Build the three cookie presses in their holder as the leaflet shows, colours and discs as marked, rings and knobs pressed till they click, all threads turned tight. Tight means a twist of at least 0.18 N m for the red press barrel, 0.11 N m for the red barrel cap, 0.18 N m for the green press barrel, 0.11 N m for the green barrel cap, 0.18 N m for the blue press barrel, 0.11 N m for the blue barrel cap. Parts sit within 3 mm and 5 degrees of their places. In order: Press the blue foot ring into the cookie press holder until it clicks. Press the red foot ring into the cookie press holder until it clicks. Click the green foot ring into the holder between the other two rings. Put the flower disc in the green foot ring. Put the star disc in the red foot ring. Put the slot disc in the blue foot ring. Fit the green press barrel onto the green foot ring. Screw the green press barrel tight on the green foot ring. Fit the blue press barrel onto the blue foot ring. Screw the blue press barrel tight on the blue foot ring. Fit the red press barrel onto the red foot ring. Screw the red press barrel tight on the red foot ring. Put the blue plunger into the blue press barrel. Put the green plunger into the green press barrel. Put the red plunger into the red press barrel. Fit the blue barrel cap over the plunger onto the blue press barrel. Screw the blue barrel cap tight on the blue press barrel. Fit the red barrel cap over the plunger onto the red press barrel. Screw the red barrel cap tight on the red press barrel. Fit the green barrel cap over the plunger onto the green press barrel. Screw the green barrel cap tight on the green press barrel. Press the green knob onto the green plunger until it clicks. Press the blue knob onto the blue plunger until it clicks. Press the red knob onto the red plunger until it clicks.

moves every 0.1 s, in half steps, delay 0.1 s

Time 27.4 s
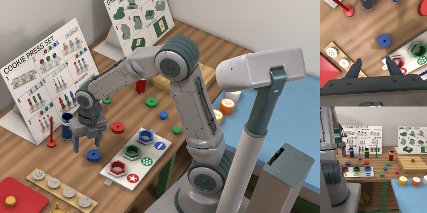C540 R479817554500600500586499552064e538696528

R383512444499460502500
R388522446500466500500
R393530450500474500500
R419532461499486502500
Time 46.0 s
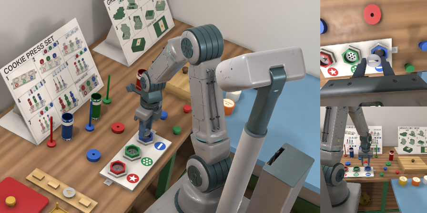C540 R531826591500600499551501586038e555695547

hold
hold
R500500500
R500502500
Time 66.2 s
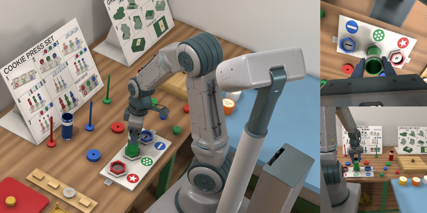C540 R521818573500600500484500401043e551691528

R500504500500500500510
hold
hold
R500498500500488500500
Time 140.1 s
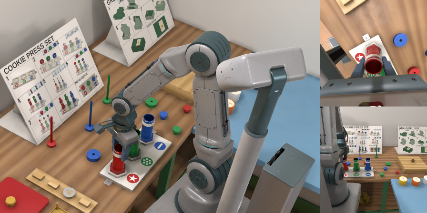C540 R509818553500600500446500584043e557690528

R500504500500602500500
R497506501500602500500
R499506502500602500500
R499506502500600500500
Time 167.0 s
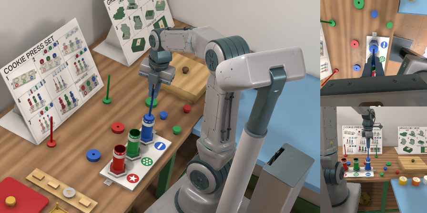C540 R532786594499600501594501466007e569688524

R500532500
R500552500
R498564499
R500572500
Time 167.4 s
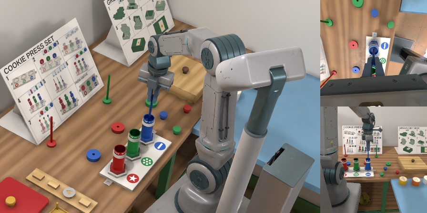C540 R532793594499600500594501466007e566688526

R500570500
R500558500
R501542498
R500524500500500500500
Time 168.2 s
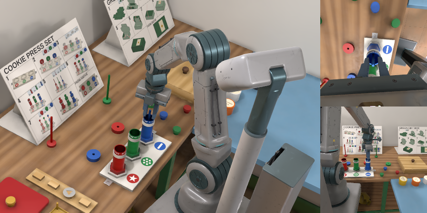C540 R532809594499600500594501467022e558691534

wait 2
R500490500
R500478500
R500460500
R498444504
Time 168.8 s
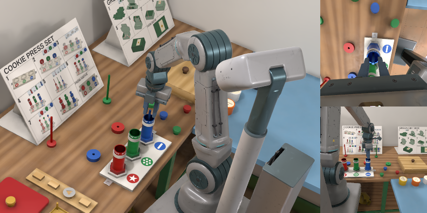C540 R532806594499600500594501467022e559691533

R484438522500496500500
R466444544498492499505
R444462572498486499500
R429480592500480500508
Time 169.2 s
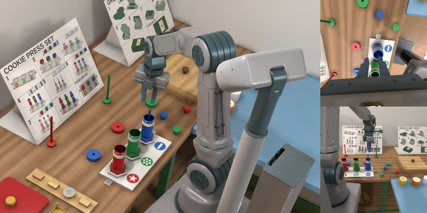C540 R528794600499600500596500471027e561690531

R420494601501476498500
R417506604501476498500
R416516606500476500500
R419522605502476501500
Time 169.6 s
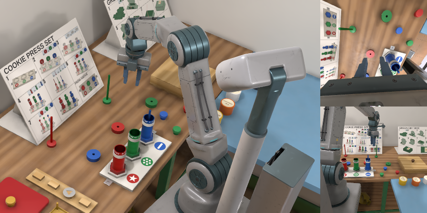C540 R511794620501600500599499487032e546697545

R421530599502478501500
R428536589502484501503
R445536568502490501500
R466528544
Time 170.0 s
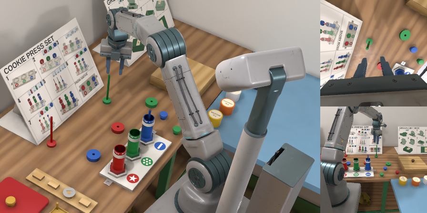C540 R496800640500600500600500500035e534712563

R485514520
hold
hold
hold
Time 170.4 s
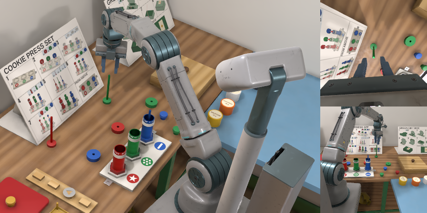C540 R493803643500600500600500501035e530718568

hold
R500512500
R500526500500500500494
R500542500
R500548500500500500495
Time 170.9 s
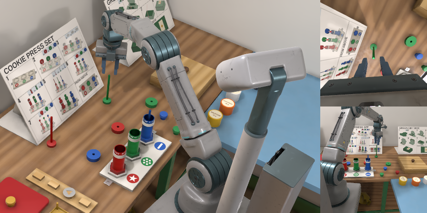C540 R493805643500600500600500501029e530719568

R500542500
R500530500
hold
hold
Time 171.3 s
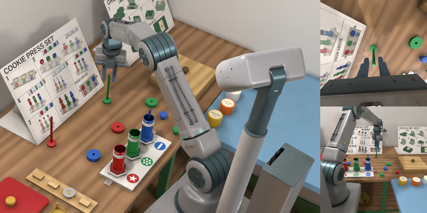C540 R493814643500600500600500501024e529722570

R500500500
R500500500500500500482
hold
hold
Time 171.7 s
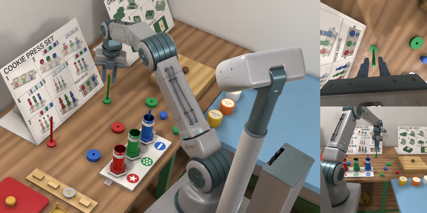C540 R493814643500600500600500501007e529722570

hold
hold
R500500500500500500497
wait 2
R500490500
R502476496
R507452483
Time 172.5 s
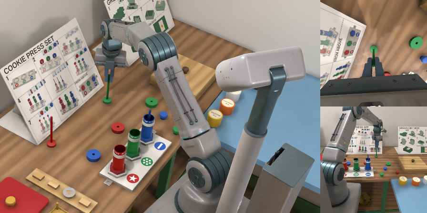C540 R493812643500600500600500501007e529721570

R516436463500498500500
R526424433500494500500
R537424407500492500500
R542428390497490501500
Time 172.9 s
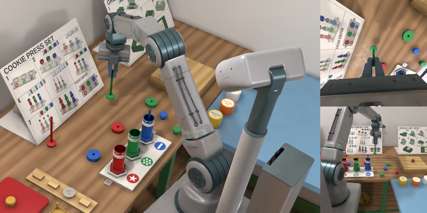C540 R497800634500600501600500504007e533712562

R545434382498490499500
R547442379498488499500
R549448373498488499500
R550456371498490499500
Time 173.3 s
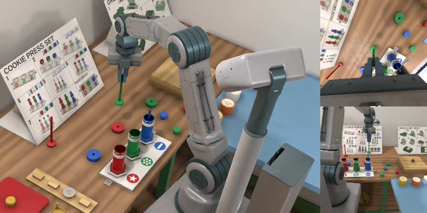C540 R507786607500600500599500512007e551694538

R550462371498490499500
R547474372498492499500
R547486379498494499500
R537500407498496499500
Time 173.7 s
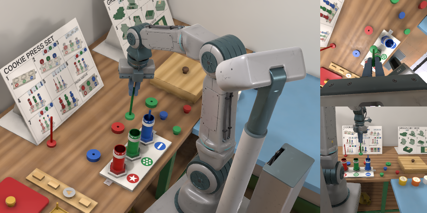C540 R516780584499600501598500517007e566688524

R523506440
R509508473
hold
hold
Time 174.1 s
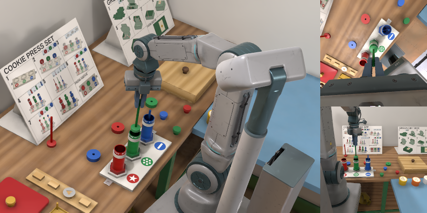C540 R521781574500600500598500519007e577687516

hold
R501506498
R503512499
R503518499
R500520500
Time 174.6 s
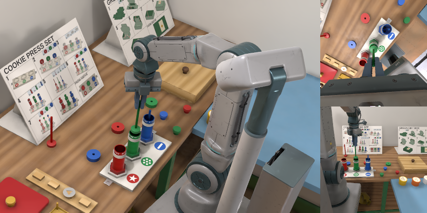C540 R521782573500600500598500519007e576687516

R500516500
R500512500
hold
hold
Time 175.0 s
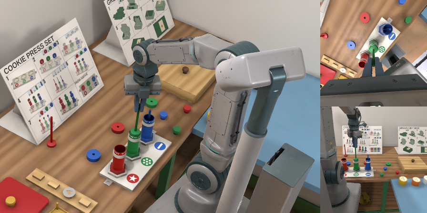C540 R521786573500600500598500519007e575687517

hold
R500514500
R500530500
R500552500
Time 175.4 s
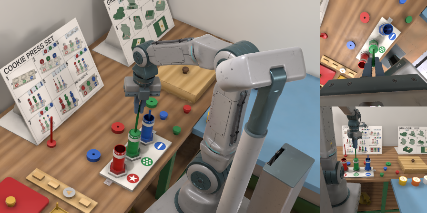C540 R521789573500600500598500519007e574687518

R500564500
R501572498
R501570498
R503558499
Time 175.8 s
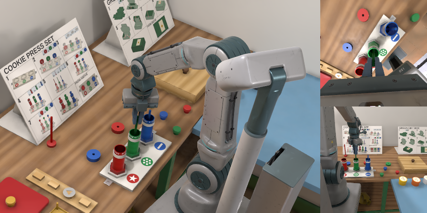C540 R521801573500600500598500519007e568688521

R502542501
R500524500
R500514500498500499515
R501506498
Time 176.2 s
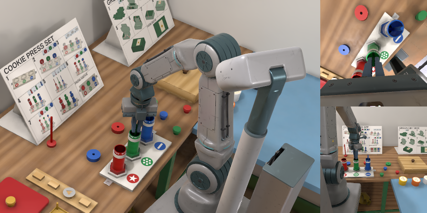C540 R521809573500600500598500519020e562689526

hold
R500500500
hold
hold
hold
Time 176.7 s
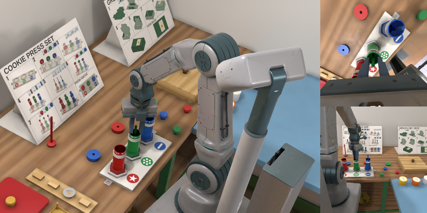C540 R521809573500600499598500519022e562689526

R500490500
R500476500
R500454500
R494438500500498500500
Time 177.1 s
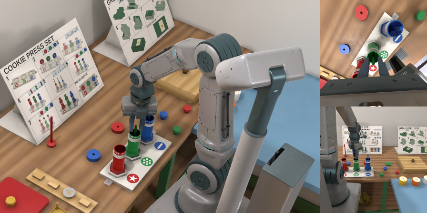C540 R521805573500600499598500519022e565688524

R462436503500494500500
R426446506500490500506
R388466509500486500500
R368484509500480500509
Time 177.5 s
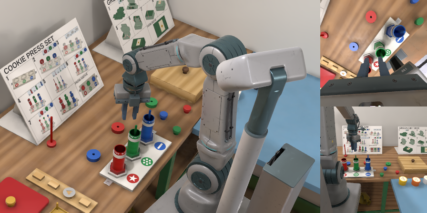C540 R508793574500600499597500525028e563688524

R356498511500476500500
R353508510500476500500
R355516510502476501500
R356522511502476501500
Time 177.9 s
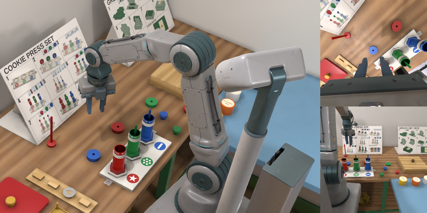C540 R478794576501600499591500541032e542695532

R361530511502480501500
R372536509499484502500
R404534507
R439526505501496503500
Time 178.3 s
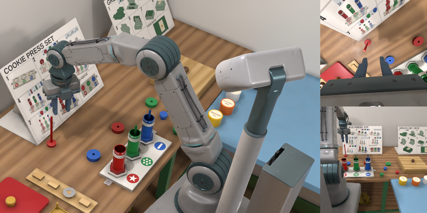C540 R453801578501600499586500551032e523707539

R472514504
hold
hold
hold
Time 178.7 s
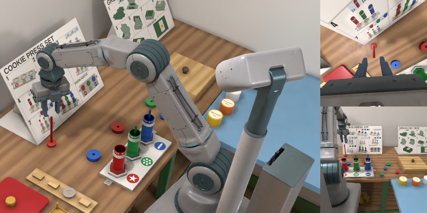C540 R449803578500600500586500551032e520709540

hold
R502512501
R502526501500500500496
R502542501e483514499
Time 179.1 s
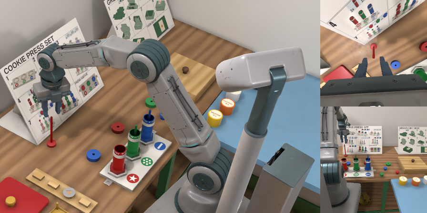C540 R450805578500600500586500551028e520710540

R500548500500500500495
R500542500
R500528500
R502514501
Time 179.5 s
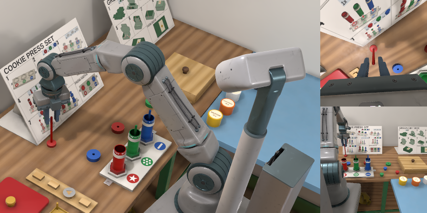C540 R450813578500600500586500551023e517712540

hold
R500500500
R500500500500500500483
hold
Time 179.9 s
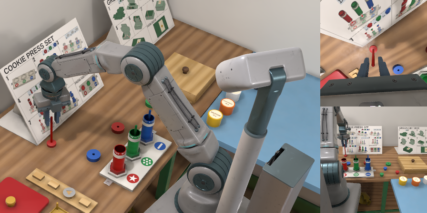C540 R450814578500600500586500551012e517713540

R500500500
hold
hold
R500500500500500500497
R500500500500500500504
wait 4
R500490500
R503478499
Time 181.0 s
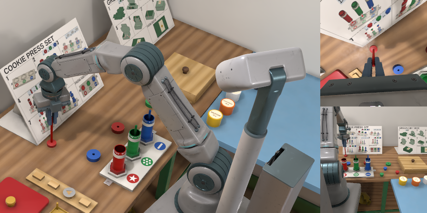C540 R450814578500600500586500551007e517713541

R512456497
R526440489500498500500
R551428478500494500500
R574426468498492499500
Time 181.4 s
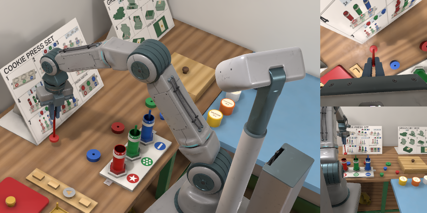C540 R455803576500600500585500553007e524706537

R592428461498492499500
R600434458498490499500
R606440454499488497500
R609446453499488497500
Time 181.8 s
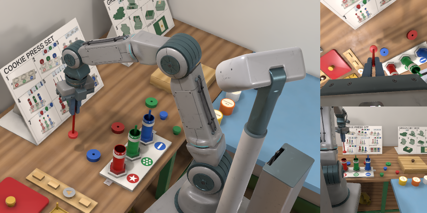C540 R472790569499600499582501558007e539696531

R612454452499490497500
R613462452498490499500
R612472452498492499500
R606484456500494500500
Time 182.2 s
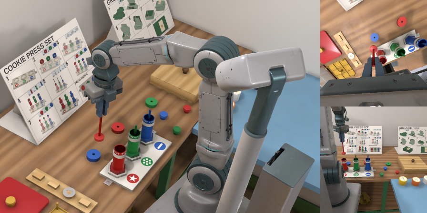C540 R494781559499600499577501564007e562689521

R582498465501496498500
R553506477
R524508490
hold
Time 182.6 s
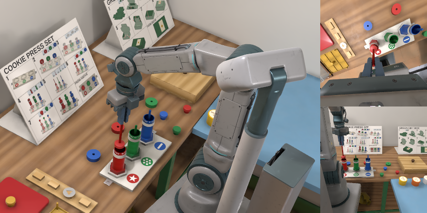C540 R509781553500600499575500566007e579687513

hold
hold
R500506500
R500512500
R500518500
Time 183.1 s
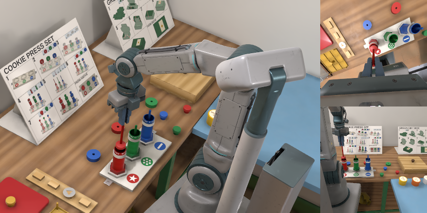C540 R510782553500600499575500566007e579687513

R500518500
R502516501
R499510502
hold
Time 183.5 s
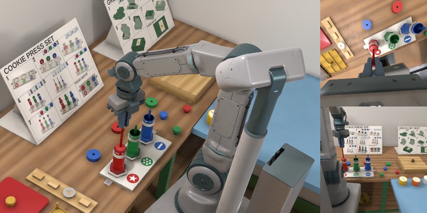C540 R510786553500600499576500566007e577687514

R500502500
hold
hold
R500514500
R500530500
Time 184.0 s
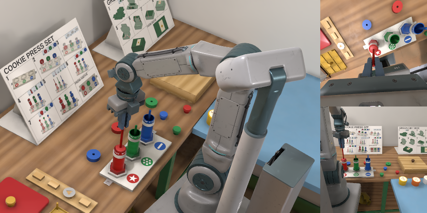C540 R510786553500600499576500566007e577687514

R500550500
R500564500
R503572499
R500570500
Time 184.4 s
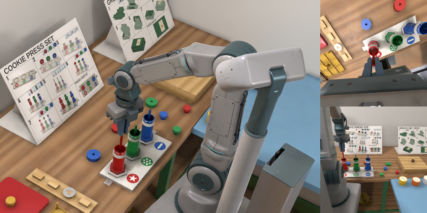C540 R510795553500600499576500566007e572687516

R500556500
R500542500
R500526500
R503516499500500500515
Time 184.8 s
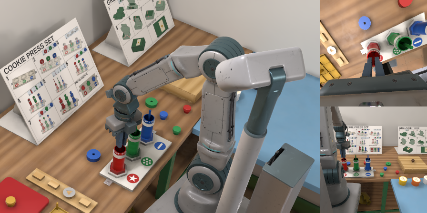C540 R510808553500600499576500566007e563688521

hold
hold
hold
hold
